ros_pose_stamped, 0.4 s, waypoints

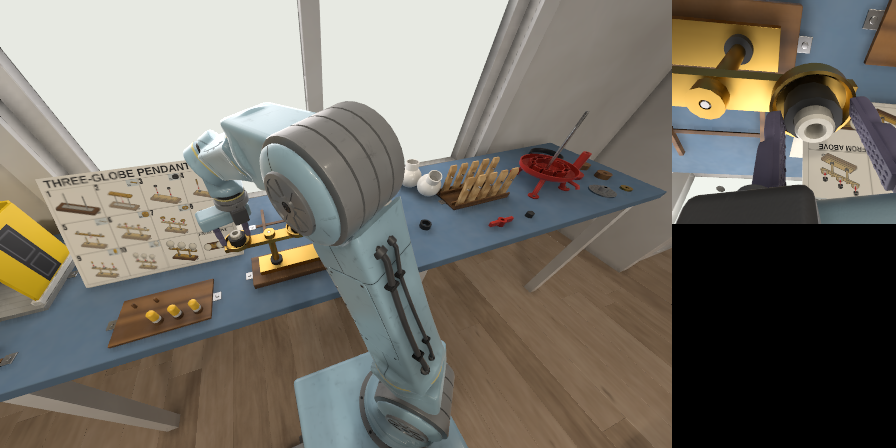R 461 248 1032, 0 0 -100, -30 95 0, 46. Base. Camera 18 158 1429, 69 -23 -69, -32 -95 0
pose: {position: {x: 0.4610, y: 0.2483, z: 1.0317}, orientation: {x: -0.151, y: 0.989, z: 0.001, w: 0.001}}
gripper: {position: 0.0462}
base: {forward: 0.0000, left: 0.0000, turn_left: 0.000}

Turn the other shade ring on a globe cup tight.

pose: {position: {x: 0.4641, y: 0.2473, z: 1.0318}, orientation: {x: -0.201, y: 0.980, z: 0.001, w: 0.001}}
gripper: {position: 0.0477}
